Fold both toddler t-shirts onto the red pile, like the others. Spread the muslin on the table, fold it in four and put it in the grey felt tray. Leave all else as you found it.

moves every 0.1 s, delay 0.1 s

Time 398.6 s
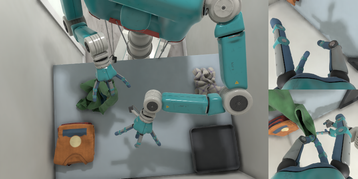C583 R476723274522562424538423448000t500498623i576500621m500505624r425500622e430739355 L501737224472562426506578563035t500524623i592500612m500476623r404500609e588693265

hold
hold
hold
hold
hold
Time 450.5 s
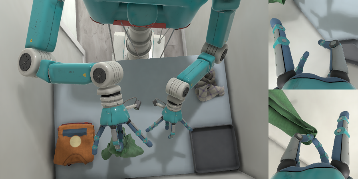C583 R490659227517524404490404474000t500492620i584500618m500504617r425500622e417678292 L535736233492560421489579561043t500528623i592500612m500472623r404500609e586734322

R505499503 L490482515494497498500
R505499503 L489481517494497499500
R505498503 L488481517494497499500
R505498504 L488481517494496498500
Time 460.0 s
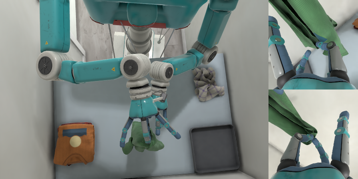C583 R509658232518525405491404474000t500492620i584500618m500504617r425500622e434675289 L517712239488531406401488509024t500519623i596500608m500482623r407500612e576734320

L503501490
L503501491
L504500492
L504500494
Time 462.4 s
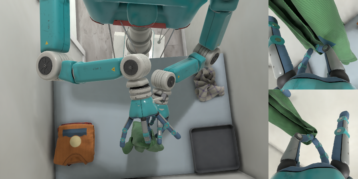C583 R509658232518524405491404474000t500492620i584500618m500504617r425500622e434675289 L518713232487531406401488510001t500507623i596500608m500492624r407500611e577732318

Lt500495500m500507502
L499498501t500494499m500508500
Lt500493499m500509499
Lt500484490i498500502m500528484r498500498
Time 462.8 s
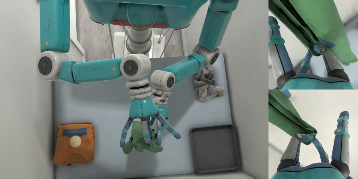C583 R509658232518524405491404474000t500492620i584500618m500504617r425500622e434675289 L518713232487531406401488510000t500505625i596500608m500493628r407500611e577732318

Lt500472477i495500504m500546462r501500500
Lt500464464m500555439r503500502
Lt500464465i495500504m500554440r504500503
Li495500504r503500502
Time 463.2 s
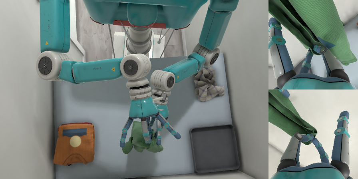C583 R509658232518524405491404474000t500492620i584500618m500504617r425500622e434675289 L518713232487531406401488510000t500503624i592500612m500498626r412500616e577732318

Lt500466467i495500504m500550443r502500501
Li494500504
Li494500504m500550442r499500499
Li494500504r498500499
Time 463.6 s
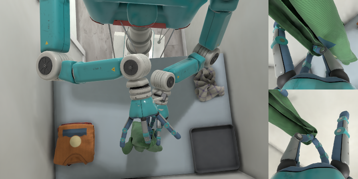C583 R509658232518525405491404474000t500492620i584500618m500504617r425500622e434675289 L518713232487531406401488510000t500503624i586500616m500497627r418500619e577732318

Li494500503
Li494500503
hold
Li495500502
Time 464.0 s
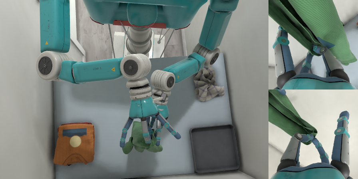C583 R509658232518525405491404474000t500492620i584500618m500504617r425500622e434675289 L518713232487531406401488510000t500503624i578500620m500497627r416500618e577732318

hold
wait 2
R499499500 L503497500500500498500
R496499498 L505496499500501495500
R493500496499501501500 L508494498499502491500
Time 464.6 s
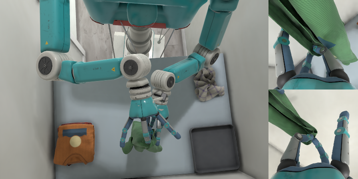C583 R509658232518524405491404474000t500492620i584500618m500504617r425500622e434675289 L518713232487531406401489510000t500503624i576500621m500497627r416500618e577732318

R491501494 L511493497498502488500e515492490
R490502493499501501500 L514492496498502486500e517490488
R489502492499501501500 L514490495497503485500e517489488
R489502492 L513490495497503484500e516489488
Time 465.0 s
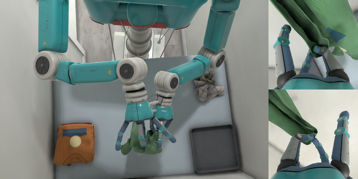C583 R505660229516523404492404475000t500492620i584500618m500504617r425500622e430676290 L524710230490531405401509514000t500503624i576500621m500497627r415500618e585728313

R489502492499500501500 L513489494497503484500e515487488
R488502492499501502500 L512488494498503484500e514487488
R489502492499501502500 L511488494498503484500e513486488
R489503491 L510488494498503484500e512486488
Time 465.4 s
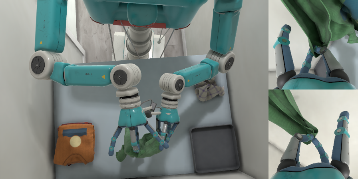C583 R500661225514523404493403476000t500492620i584500618m500504617r425500622e427677290 L529706227493529405407533517000t500503624i576500621m500497627r415500618e591722307

R489503491499501501500 L509487493498503484500e511484487
R489503492499501502500 L508487493498502484500e510483487
R489503492 L508486492498502484500
R489503491499500501500 L508485492499502484500
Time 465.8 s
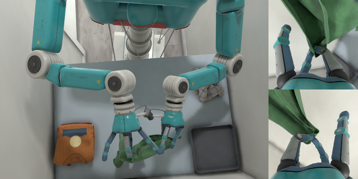C583 R496663221513522403495403477000t500492620i584500618m500504617r425500622e424678291 L532702224495528404417552519000t500503624i576500621m500497627r415500618e594717303

R489503491499501501500 L507485492499502484500
R489504491499501502500 L507485492499502484500
R490504491 L507484492499502484500
R491504491499500501500 L505483492499502484500
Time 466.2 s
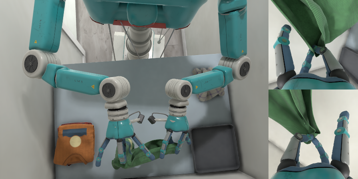C583 R491665216512521403497402478000t500492620i584500618m500504617r425500622e420679292 L536695219500527404435573521000t500503624i576500621m500497627r415500618e598708297

R492504491499501501500 L504482491498502483500e506478488
R493504491499501502500 L504482491499502483500e505477488
R494504491 L504481491499502484500e502479489
R494504491500501501500 L502481491500501484500e500478489
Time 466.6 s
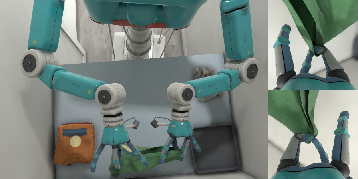C583 R487668211510520403499402479000t500492620i584500618m500504617r425500622e419680292 L538688215503525403456587521000t500503624i576500621m500497627r415500618e600698292

R494504490500501501500 L501479490500501484500
R496503490500501501500 L502478490500501484500
R497504491500501502500 L502479491500501484500
R498503492 L502479491500501485500
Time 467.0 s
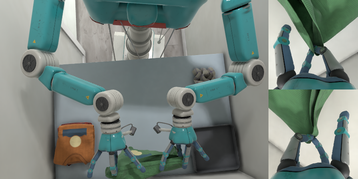C583 R485670207509521403500402479000t500492620i584500618m500504617r425500622e419680292 L539681211507524403475595521000t500503624i576500621m500497627r415500618e599691288

R498503493 L501481492499501487500
R498502494500501501500 L500485495499500490500
R500501496 L501489497500500493500
R500499499 L500493499
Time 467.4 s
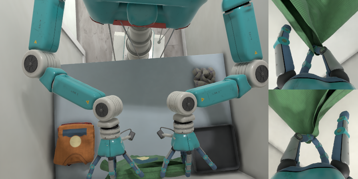C583 R484672203507521402501402479000t500492620i584500618m500504617r425500622e421680292 L539673207511521403495598521000t500503624i576500621m500497627r415500618e598683285

L500497501500500499500
hold
hold
hold
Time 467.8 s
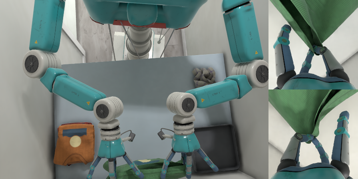C583 R484672203507521402502402479000t500492620i584500618m500504617r425500622e421680292 L539672207511521403498598521000t500503624i576500621m500497627r415500618e597682285

L500498501
L500498501
hold
hold
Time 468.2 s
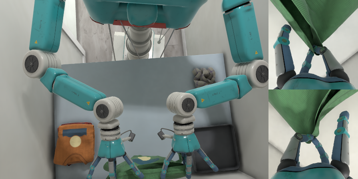C583 R484672203507521402502402479000t500492620i584500618m500504617r425500622e421680292 L539672207511521403498598521000t500503624i576500621m500497627r415500618e597682285

hold
hold
hold
hold
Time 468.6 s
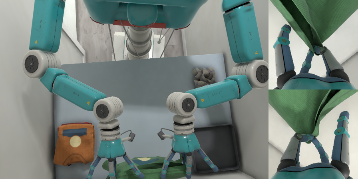C583 R484672203507521402502402479000t500492620i584500618m500504617r425500622e421680292 L539672207511521403498598521000t500503624i576500621m500497627r415500618e597682285

hold
hold
hold
hold
